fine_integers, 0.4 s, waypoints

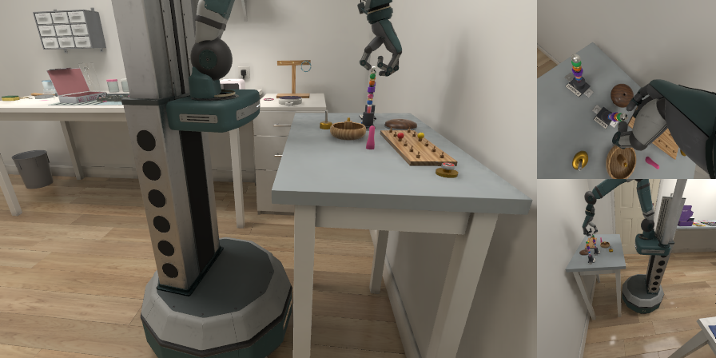R 498 140 955, -40 -3 -92, 91 15 -40, 14, tips 17 26 106, 17 68 108, 7 44 74. Base. Camera 477 -845 1033, -27 88 -39, 96 28 -3
49757,13953,95464,-18360,-21481,4158,1430,1692,2629,10644,1733,6766,10761,662,4352,7392,0,0,0

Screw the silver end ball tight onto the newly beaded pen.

49894,13902,95574,-14338,-25907,5689,1424,1688,2638,10642,1733,6750,10754,664,4353,7404,13,3,0
